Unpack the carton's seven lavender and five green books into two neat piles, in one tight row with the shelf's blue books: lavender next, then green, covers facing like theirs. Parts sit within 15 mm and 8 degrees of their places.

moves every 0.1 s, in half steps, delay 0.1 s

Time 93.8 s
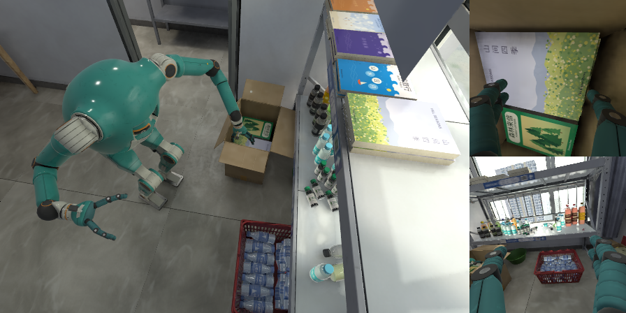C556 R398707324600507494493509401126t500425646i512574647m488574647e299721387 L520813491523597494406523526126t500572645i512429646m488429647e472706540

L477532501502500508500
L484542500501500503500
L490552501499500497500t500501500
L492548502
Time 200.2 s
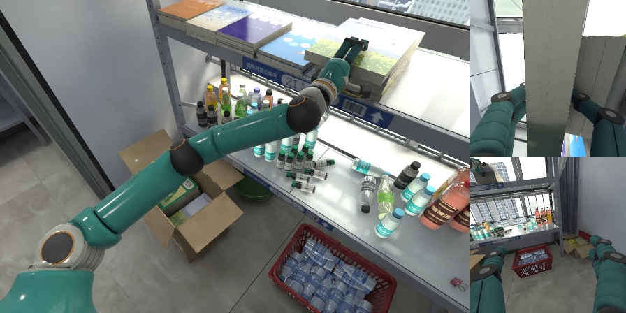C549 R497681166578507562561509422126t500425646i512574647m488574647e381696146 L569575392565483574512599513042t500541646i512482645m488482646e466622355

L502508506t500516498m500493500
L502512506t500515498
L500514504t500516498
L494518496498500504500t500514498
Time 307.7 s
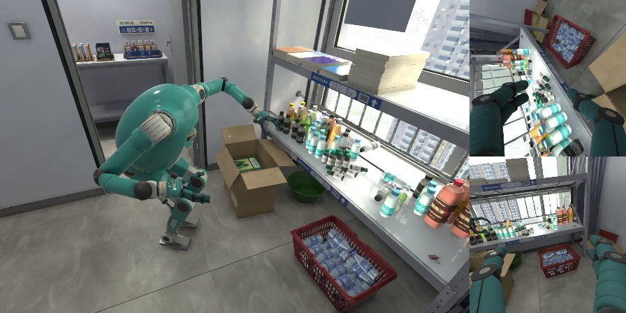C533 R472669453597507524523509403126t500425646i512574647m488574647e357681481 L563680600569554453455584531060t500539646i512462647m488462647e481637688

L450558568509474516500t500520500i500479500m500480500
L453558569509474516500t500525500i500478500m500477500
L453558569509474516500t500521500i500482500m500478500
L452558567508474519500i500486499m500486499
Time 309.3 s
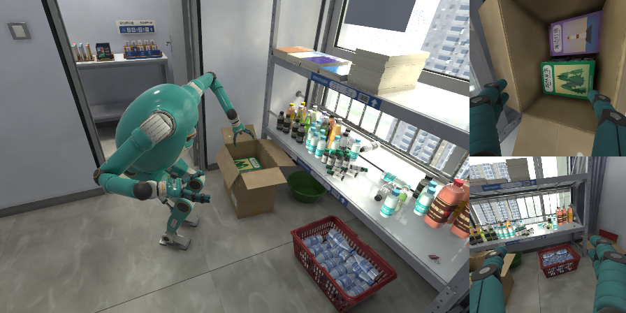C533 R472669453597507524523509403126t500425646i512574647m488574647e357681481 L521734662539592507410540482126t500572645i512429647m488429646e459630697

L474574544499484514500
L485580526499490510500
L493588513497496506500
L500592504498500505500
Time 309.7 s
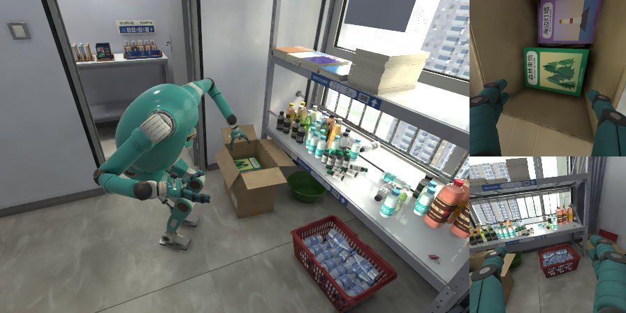C533 R472669453597507524523509403126t500425646i512574647m488574647e357681481 L515751670529595509409531471126t500572645i512429647m488429646e455641697

L503594501500500504500
L504592498500500504500
L502584499e508566473
L503572501499500503500e511552474
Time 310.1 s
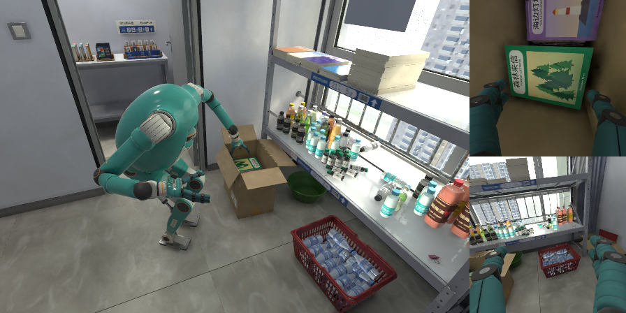C533 R472669453597507524523509403126t500425646i512574647m488574647e357681481 L515772670526596508408527471126t500572645i512429647m488429646e454661692

L503550501
L500528500498500501500
L500512500
L500504500
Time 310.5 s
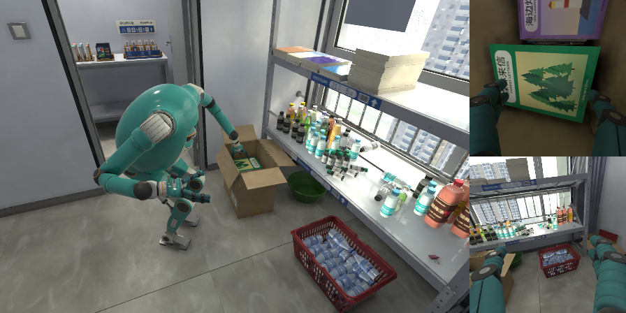C533 R472669453597507524523509403126t500425646i512574647m488574647e357681481 L516782671525597508408526471126t500572645i512429647m488429646e456670688

hold
hold
L489512501500500504500
L480524504498500508500
L475528504498498508500
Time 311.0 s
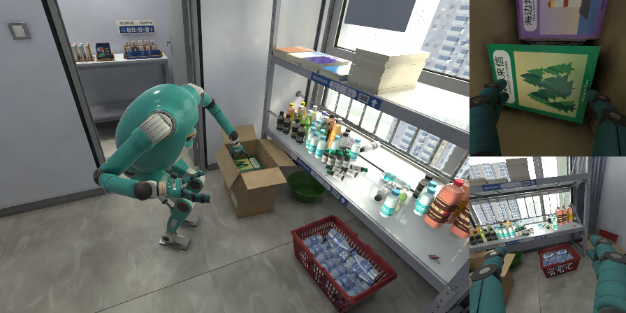C533 R472669453597507524523509403126t500425646i512574647m488574647e357681481 L515783671524597507408525471126t500572645i512429647m488429646e456671687

L477528503498498505500
L488534502500500500500
L496540502502500492500t500501500
L498540501502500492500
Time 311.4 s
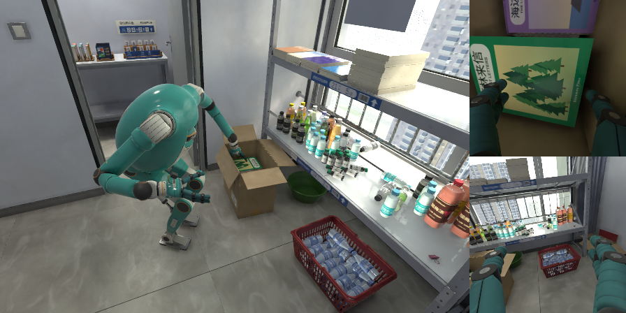C533 R472669453597507524523509403126t500425646i512574647m488574647e357681481 L511790671520598506407521470125t500571646i512429647m488429646e455674685

L500532500
L508516502501500497500t500502499
L516502505502500495500
L524494507503500489500
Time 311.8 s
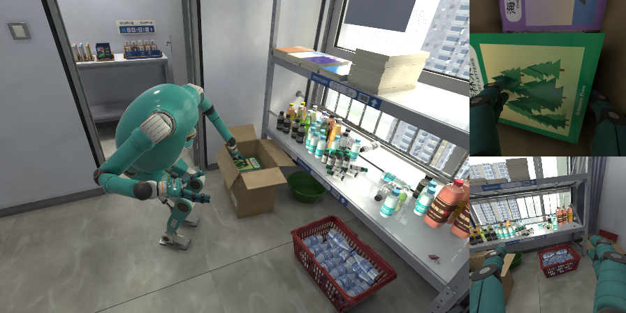C533 R472669453597507524523509403126t500425646i512574647m488574647e357681481 L511796672524597508408525470126t500574645i512429647m488429646e454680681

L529492507504500486500
L533490510504500486500t500494503
L530490509504500486500t500493503
L528490510504500486500t500492503
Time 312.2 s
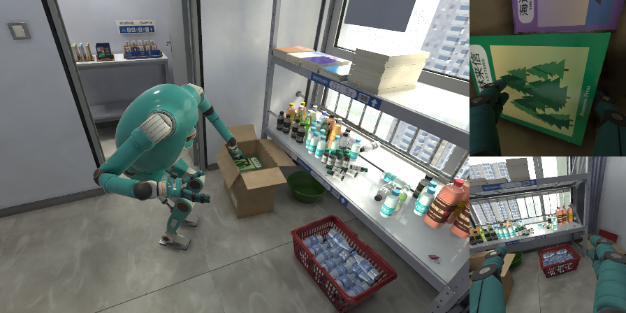C533 R472669453597507524523509403126t500425646i512574647m488574647e357681481 L516795673531595510410532471126t500578643i512429647m488429646e453681681

L527490508504500486500t500491504
L523492506t500487505
Lt500483507
Lt500479508
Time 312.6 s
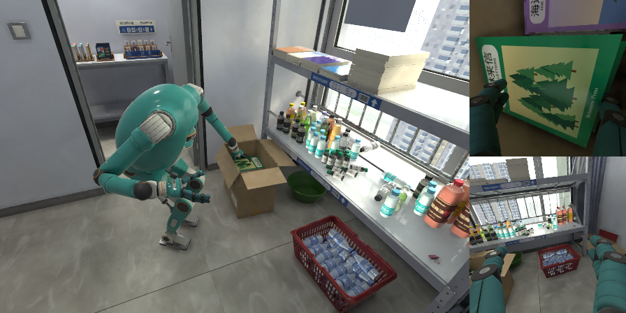C533 R472669453597507524523509403126t500425646i512574647m488574647e357681481 L519794675537592512412539471126t500583641i512429647m488429646e451683680

Lt500477508
L518494504t500475508
L518488504t500473508
L518482504t500472508
L520476503502500492500t500471508
L522468502t500470508
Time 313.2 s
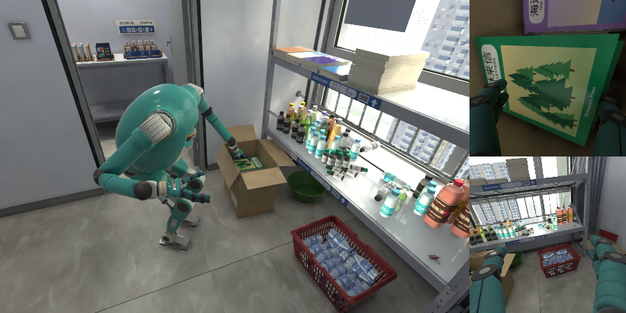C533 R472669453597507524523509403126t500425646i512574647m488574647e357681481 L518793674537592512412539471126t500580642i512429647m488429646e450682681

L522458504503502489500t500469508
L522446504503502485500t500468508
L525440505503500485500t500466508
L527438504504500482500t500465508
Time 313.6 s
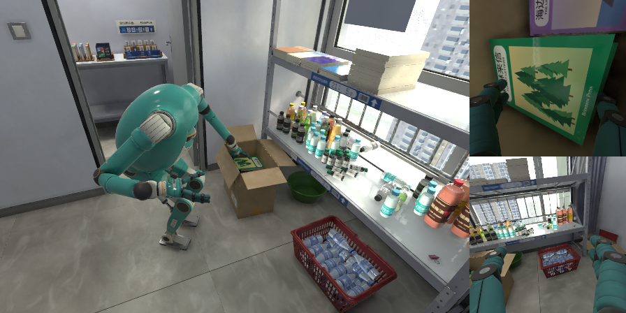C533 R472669453597507524523509403126t500425646i512574647m488574647e357681481 L517786674540591513414542472126t500579643i512429647m488429646e446679683

L526432502508502473500t500465508
L525426500511502465500t500464508e436502498
L525426500510500460500t500466507e427510487
L509436500510500463500t500484502
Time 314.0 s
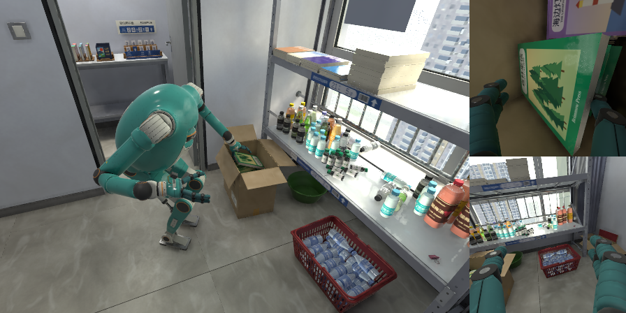C533 R472669453597507524523509403126t500425646i512574647m488574647e357681482 L520772675553583517421556475111t500557649i512429647m488429646e436676686

L504438498511500465500t500498500
L501442497511500465500t500507500
L504446498511500465500t500512499
L504452500511500465500t500513498
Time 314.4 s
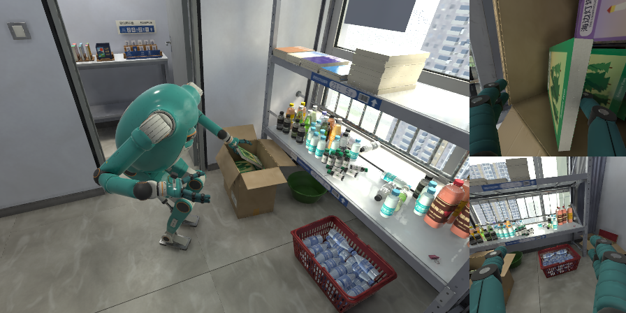C533 R472669453597507524523509403126t500425646i512574647m488574647e357681482 L521758675572565523438576480103t500549651i512429647m488429646e419680679

L504456500511500465500t500512497
L506460499509500466500t500510497
L507464501510500467500t500507497
L507472501511500469500t500504498
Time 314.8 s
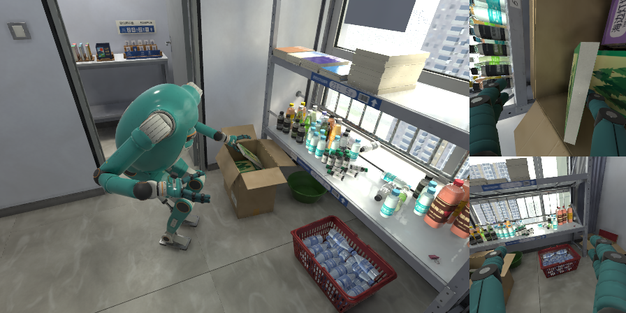C533 R472669453597507524523509403126t500425646i512574647m488574647e357681482 L522748675586543527459590486122t500569647i512429647m488429646e406690663

L500488500t500502499
hold
L500498500501500497500
Lt500497501
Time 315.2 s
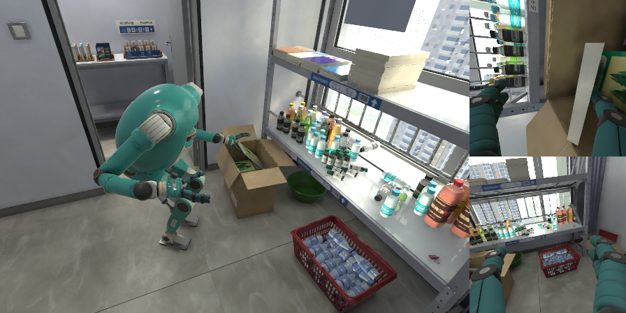C533 R472669453597507524523509403126t500425646i512574647m488574647e357681482 L522745675591531529471595491126t500576644i512429647m488429646e403698644

Lt500496501
Lt500495502
Li500503500m500503500
L504500500499500503500t500496502i500511500m500511500
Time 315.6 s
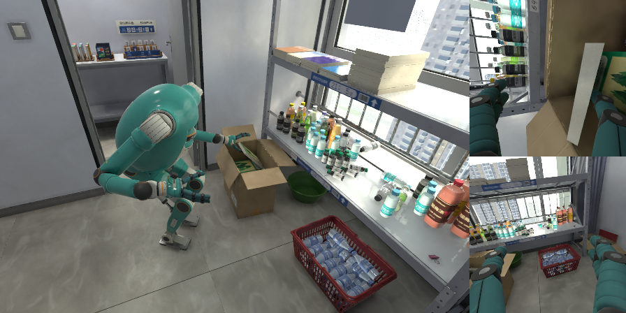C533 R472669453597507524523509403126t500425646i512574647m488574647e357681482 L522745675591530529472595491126t500575644i512429647m488430647e403699641

L504508500498500508500t500497501i500512500m500512500e506472579
L503514501497500511500i500511500m500512500e511466587
L502514504496500514500i500511500m500512500e517470570
L504514503496500514500i500512500m500512500e520474558
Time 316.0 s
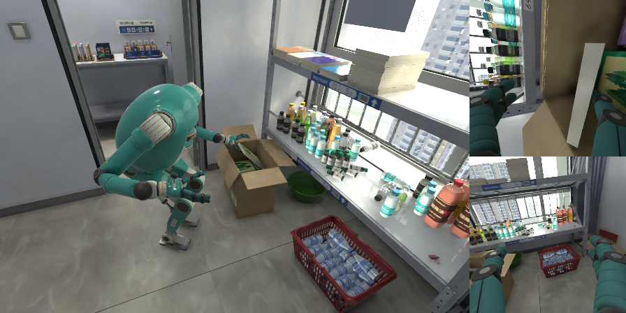C533 R472669453597507524523509403126t500425646i512574647m488574647e357681481 L523747675589536528466593489114t500574644i512442647m488443647e404695654

L505514502498500513500i500511500m500512500e522478549
L504514503497500511500i500511500m500512500e524480544
L504512503497500511500i500512500m500512500e524480540
L504512503498500513500i500512500m500512500
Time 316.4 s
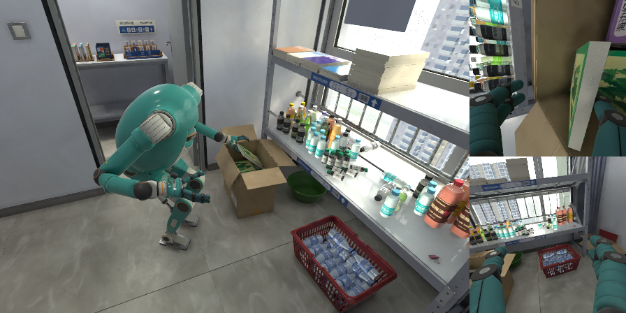C533 R472669453597507524523509403126t500425646i512574647m488574647e357681481 L523750676585545527457589486100t500574644i512456647m488458647e409689665

L505512502496500514500i500512500m500512500
L505512502495500512500i500512500m500512500
L505512502497500511500t500491502i500501500m500501500
L505514502498500513500t500479503i500504499m500503499
